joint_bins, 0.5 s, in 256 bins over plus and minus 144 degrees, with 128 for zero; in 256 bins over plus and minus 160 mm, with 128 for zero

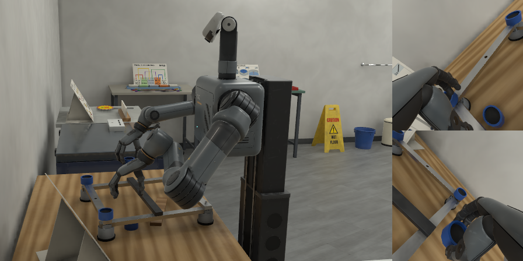R joints -55 58 30 131 74 -46 -15, 335 -461 147, 0 0 -100, 96 29 0, 44, tips 17 19 123, 27 80 125, 6 80 125, -15 73 121. L joints 40 33 -81 130 7 -94 86, 386 -44 149, 0 1 -100, -98 18 0, 69, tips 16 -4 123, 27 -89 125, 6 -90 125, -16 -90 121. Torso joints 735. Base. Camera 545 1445 712, -25 -94 -22, -97 25 3

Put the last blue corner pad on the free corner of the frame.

128 128 128 128 128 128 128 77 128 128 128 128 128 128 128 128 128 128 128 128 125 123 121 116 122 135 132 184 128 128 128 128 128 128 128 128 128 128 128 128 129 128 128 128
